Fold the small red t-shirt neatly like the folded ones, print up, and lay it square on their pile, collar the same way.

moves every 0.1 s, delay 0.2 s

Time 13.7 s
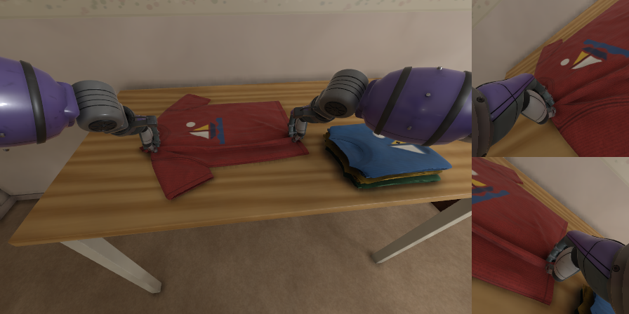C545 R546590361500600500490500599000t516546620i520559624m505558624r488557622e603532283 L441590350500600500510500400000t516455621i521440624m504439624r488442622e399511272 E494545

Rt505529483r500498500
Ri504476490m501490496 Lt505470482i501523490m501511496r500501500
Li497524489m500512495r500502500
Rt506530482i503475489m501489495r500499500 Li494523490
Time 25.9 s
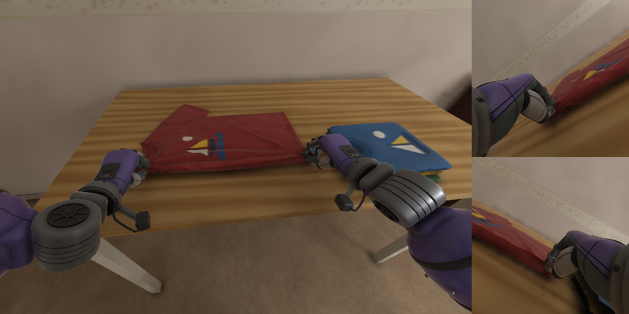C545 R550587337479581554487443581000t517547621i521559626m505554624r488551622e607581233 L443587326494582557508557418000t515454621i520440626m505440625r488446622e384530254 E494545

R501501499i498473487 L500501499t505470482
R501502498t502522488i499478491m500493497r500502500e497505496 L500502498t504479489i500519492m499510496r500498500
R500502497t499502498i499492496m499501499r500507500e496506496 L500502497t501498499i500508497m499503498r500495500
Rt497490503i497499499m499503501r500507500 L500501497t500511503i500501500m499500500r500493500
R501500498499501500500t497481503i494508500m500509500r500511500 L500500498t500517503i500495500m500495500r500491500
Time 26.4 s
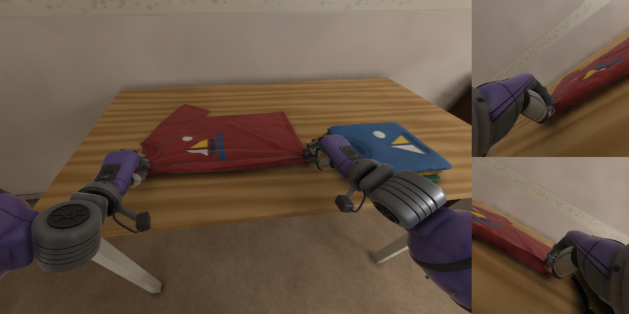C545 R550587337479581554487443581000t518547621i524558626m505554625r488551622e607581232 L443587326494582557508557418000t515454621i521440626m505440625r488446622e383530254 E494545

R501500498498501499500t499484504i496503500m500504501r500504500 L500500498498500500500t499515503i500497500m500498500r500497500
R500500498498500499500t500486501i498508500m500507500r500507500 L500500498t499512501i500492500m500494500r500494500
R500499498498500500500t500497500i499502500m500502500r500502500 L500500498498500499500t500503500i500498500m500498500r500498500
R500499497497500500500t500495500i501507500m500507500r500507500 L501499498496500499500t500506500i500493500m500493500r500493500
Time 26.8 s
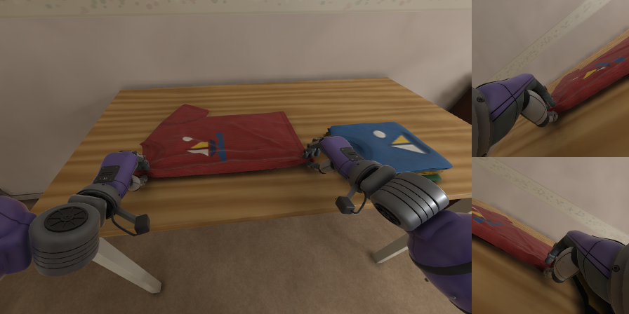C545 R550587336480582553488444582013t515533624i522561625m504561625r488561622e606582232 L443587325494583556508556418016t515468624i521438625m504437625r488437621e383530253 E494545

R500499497496500499500t500499500i501502500m500502500r500503500 L501498497495500499500t500504500i500498500m500497500r500497500
R500498497495500499500t500494500i500507500m500507500r500507500 L501498497496500500500t500507500i500494500m500494500r500493500
R500497497495501499500t500498500i500502500m500501500r500502500 L500498496496500500500t500503500i500498500m500498500r500497500
R500496496494501499500t500493500i500507500m500507500r500507500 L500496497494500499500t500506500i500494500m500494500r500494500
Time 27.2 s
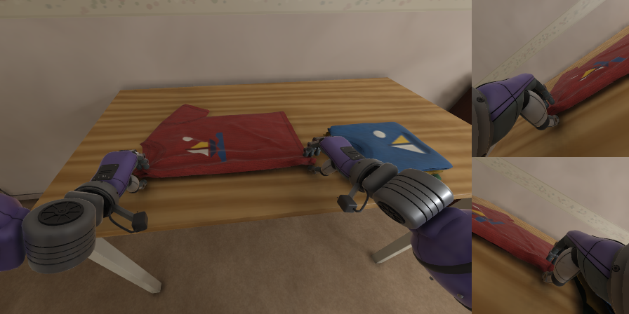C545 R550587334481585549487448585025t515527624i521567625m504567625r488567622e609579234 L443587323495586551509551415028t515475624i521432625m504432625r488432621e383528253 E494545

R500494496493500499500t500498500i500502500m500502500r500502500 L500494497493500499500t500502500i500497500m500497500r500498500
R500492497493500499500t500493500i500507500m500507500r500507500 L500491497493500499500t500506500i500494500m500494500r500494500
R500491498494501499500t500498500i500501500m500502500r500502500 L501490497494500499500t500502500i500498500m500498500r500498500
R500490499495501499500t500495500i500505500m500505500r500505500 L501490499495500500500t500504500i500496500m500496500r500496500
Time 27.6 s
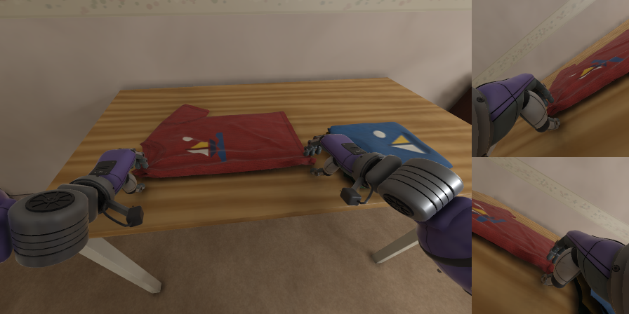C545 R550585333482589542487455589035t515522624i521572625m504572625r488573622e610577237 L443586322495590544509545411038t515480624i521427625m504427625r488426622e382526251 E494545

R500489500495501499500t500498500i500501500m500501500r500501500 L500490500495500500500
R499488502495501498500t500496500i500504500m500504500r500504500 L500488502495500500500t500503500i500497500r500497500
R498488502495501498500t500498500i500502500m500502500r500502500 L500487503495500499500i500498500m500498500
R498487503494502497500t500497500i500503500m500503500r500503500 L500487503494500499500t500502500r500498500
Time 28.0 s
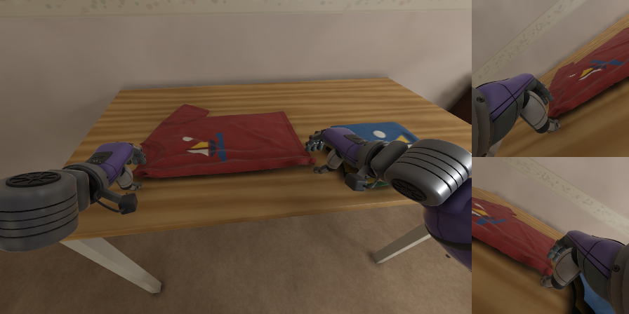C545 R550581332484592535488463592044t515518624i521576625m504576625r488577622e612573243 L444582321496593537510537408046t515483624i521423625m504423625r488423622e382522250 E494545

R498486503494502497500 L500487503493500499500t500502500i500498500m500498500r500498500
R498486504493502497500t501498500i500502500m500502500r500502500 L500486505493500499500
R498487505493502497500 L500486506493500500500
R497488507493501497500 L500488507492500500500
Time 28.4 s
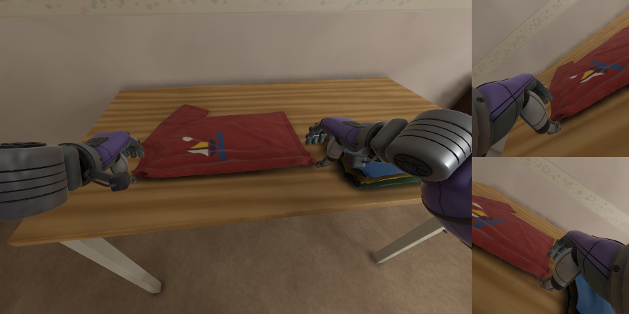C545 R550575333489596526489473596050t514515624i521579625m504579625r488580622e610569255 L444575322497596527510527404050t514486624i521421625m503420625r488420622e383516250 E494545

R497489508493500497500t500499500 L500489508492500499500
R498489511493500497500 L500489511493500499500
R498490513493500497500 L499490513493500499500
R498491514493500497500 L499491514493500499500
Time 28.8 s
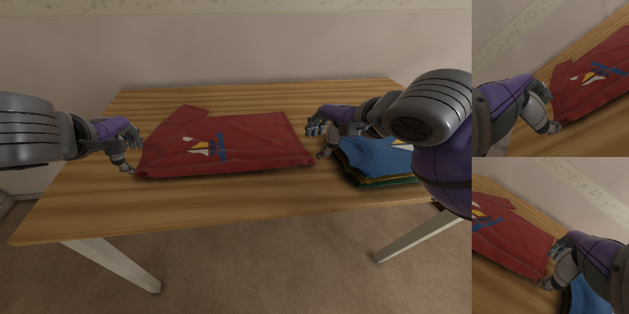C545 R549571335493598517490482598051t515514624i521580625m504580625r488581622e607567264 L444571324498598517510517402052t514486624i521420625m503420625r488419622e384512251 E494545

R498492515494500497500 L498492515494500499500
R498494515495500498500 L497494515495500499500
R498495514495501498500 L498495514495500500500
R499496513496501498500e494488513 L498496513495500500500
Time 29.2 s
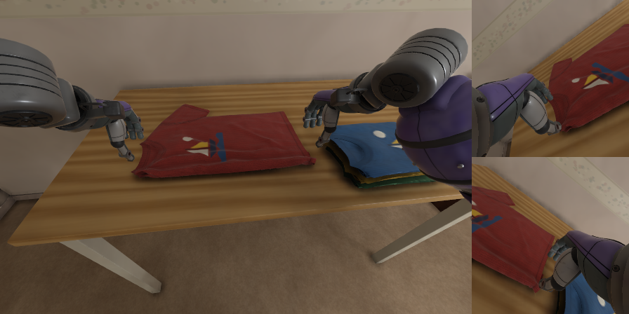C545 R548567340497600507489493599052t515513624i521580625m504580625r488581622e601563274 L443567330499600507511507401052t514486624i521420625m503420625r488419622e387507255 E494545

R500497511497500498500e498487509 L499497511497500500500
R500499506
L500500501500500500500
hold
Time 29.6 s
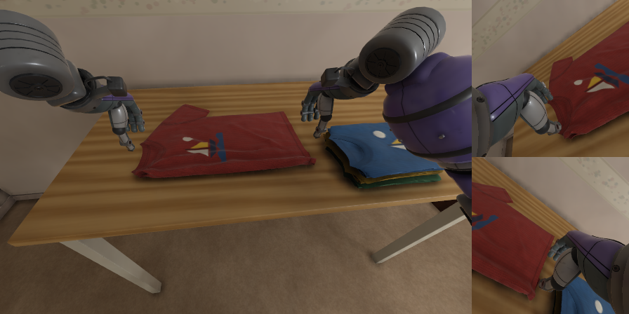C545 R548565346500600500490500599052t515513624i521580625m504580625r488581622e598558280 L443565335500600500510500401052t514486624i521420625m503420625r488419622e391505259 E494545

hold
B501500500
B509498500
B524496500
L500501503499500500500 B539493500
